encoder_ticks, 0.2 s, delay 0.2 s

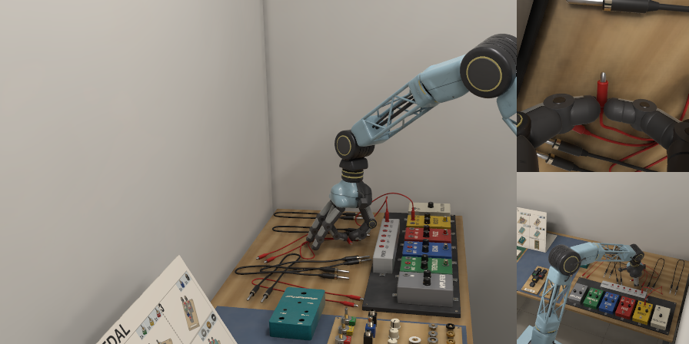R joints -1 33 -22 95 19 52 -63, 753 -171 26, 8 3 -100, 83 55 8, 3, tips 0 -15 158, 30 101 174, 0 11 160, -30 101 174. Torso joints 319. Base. Camera 241 1500 722, 41 -87 -27, -91 -41 -5
2035,2429,1793,3125,2269,2638,1332,3,0,-15,158,30,101,174,0,11,160,-30,101,174,319,0,0,2048

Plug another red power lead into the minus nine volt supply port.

2034,2425,1792,3122,2266,2646,1335,0,0,-11,156,30,98,175,0,6,157,-30,98,176,319,0,0,2048
